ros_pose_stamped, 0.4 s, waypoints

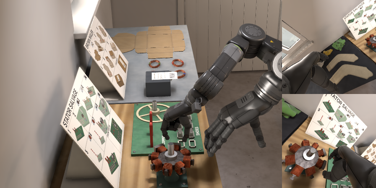R 633 -136 118, 0 -1 -100, 95 -30 0, 26, tips 15 19 124, 15 76 125, 6 44 74, -10 40 66, -22 39 60. L 528 283 360, -1 0 -100, -100 0 1, 96, tips 15 12 123, 21 -106 124, 4 -106 125, -13 -107 122, -28 -104 102. Base. Camera 723 1145 939, 1 -89 -45, -100 1 -5
right_pose: {position: {x: 0.6331, y: -0.1362, z: 0.1183}, orientation: {x: 0.807, y: 0.590, z: -0.004, w: 0.002}}
right_gripper: {position: 0.0263}
right_thumb: {thumb_x: 0.0147, thumb_y: 0.0185, thumb_z: 0.1243}
right_index: {index_x: 0.0146, index_y: 0.0758, index_z: 0.1252}
right_middle: {middle_x: 0.0062, middle_y: 0.0438, middle_z: 0.0740}
right_ring: {ring_x: -0.0099, ring_y: 0.0403, ring_z: 0.0659}
right_little: {little_x: -0.0216, little_y: 0.0388, little_z: 0.0596}
left_pose: {position: {x: 0.5278, y: 0.2832, z: 0.3597}, orientation: {x: 0.707, y: -0.707, z: -0.002, w: 0.002}}
left_gripper: {position: 0.0960}
left_thumb: {thumb_x: 0.0151, thumb_y: 0.0120, thumb_z: 0.1231}
left_index: {index_x: 0.0211, index_y: -0.1057, index_z: 0.1242}
left_middle: {middle_x: 0.0040, middle_y: -0.1062, middle_z: 0.1253}
left_ring: {ring_x: -0.0125, ring_y: -0.1069, ring_z: 0.1215}
left_little: {little_x: -0.0281, little_y: -0.1044, little_z: 0.1022}
base: {forward: 0.0000, left: 0.0000, turn_left: 0.000}

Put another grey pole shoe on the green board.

right_pose: {position: {x: 0.6344, y: -0.1321, z: 0.1114}, orientation: {x: 0.798, y: 0.602, z: 0.001, w: 0.000}}
right_gripper: {position: 0.0262}
right_thumb: {thumb_x: 0.0148, thumb_y: 0.0184, thumb_z: 0.1244}
right_index: {index_x: 0.0146, index_y: 0.0760, index_z: 0.1251}
right_middle: {middle_x: 0.0062, middle_y: 0.0439, middle_z: 0.0742}
right_little: {little_x: -0.0214, little_y: 0.0387, little_z: 0.0596}
left_pose: {position: {x: 0.5273, y: 0.2828, z: 0.3600}, orientation: {x: 0.707, y: -0.707, z: -0.002, w: 0.002}}
base: {forward: -0.0001, left: 0.0000, turn_left: 0.000}
